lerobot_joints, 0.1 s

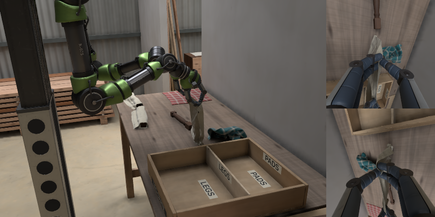R joints -17 -4 114 -20 -53 -158, 551 -121 242, 33 -1 -94, -94 2 -33, 0, tips 0 -4 144, 12 2 144, -12 2 145. L joints -29 1 108 -32 -58 -145, 553 40 243, 33 1 -94, 94 4 33, 0, tips 0 5 146, 12 -4 147, -12 -4 147. Torso joints 837. Base. Camera 96 -1283 685, 23 91 -35, 96 -26 -4
{"right_j1.pos": -17.4, "right_j2.pos": -4.3, "right_j3.pos": 113.8, "right_j4.pos": -20.0, "right_j5.pos": -53.3, "right_j6.pos": -158.0, "right_grip.pos": 0, "right_thumb_x.pos": 0.0, "right_thumb_y.pos": -4.0, "right_thumb_z.pos": 143.7, "right_index_x.pos": 11.5, "right_index_y.pos": 2.3, "right_index_z.pos": 144.4, "right_middle_x.pos": -11.5, "right_middle_y.pos": 2.0, "right_middle_z.pos": 145.3, "left_j1.pos": -29.2, "left_j2.pos": 0.9, "left_j3.pos": 108.2, "left_j4.pos": -31.8, "left_j5.pos": -58.1, "left_j6.pos": -144.6, "left_grip.pos": 0, "left_thumb_x.pos": 0.0, "left_thumb_y.pos": 5.1, "left_thumb_z.pos": 146.0, "left_index_x.pos": 11.5, "left_index_y.pos": -4.1, "left_index_z.pos": 147.4, "left_middle_x.pos": -11.5, "left_middle_y.pos": -4.2, "left_middle_z.pos": 147.2, "t1.pos": 836.7, "forward.pos": 0.0, "left.pos": 0.0, "turn_left.pos": 0.0}

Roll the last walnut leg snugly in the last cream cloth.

{"right_j1.pos": -18.2, "right_j2.pos": -7.1, "right_j3.pos": 115.0, "right_j4.pos": -21.2, "right_j5.pos": -51.9, "right_j6.pos": -156.4, "right_grip.pos": 0, "right_thumb_x.pos": 0.0, "right_thumb_y.pos": 19.6, "right_thumb_z.pos": 127.2, "right_index_x.pos": 11.5, "right_index_y.pos": -14.8, "right_index_z.pos": 135.3, "right_middle_x.pos": -11.5, "right_middle_y.pos": -17.6, "right_middle_z.pos": 134.1, "left_j1.pos": -30.5, "left_j2.pos": -1.7, "left_j3.pos": 109.5, "left_j4.pos": -33.4, "left_j5.pos": -57.4, "left_j6.pos": -142.4, "left_grip.pos": 0, "left_thumb_x.pos": 0.0, "left_thumb_y.pos": -5.1, "left_thumb_z.pos": 141.6, "left_index_x.pos": 11.5, "left_index_y.pos": 4.6, "left_index_z.pos": 143.8, "left_middle_x.pos": -11.5, "left_middle_y.pos": 5.1, "left_middle_z.pos": 143.5, "t1.pos": 836.7, "forward.pos": 0.0, "left.pos": 0.0, "turn_left.pos": 0.0}
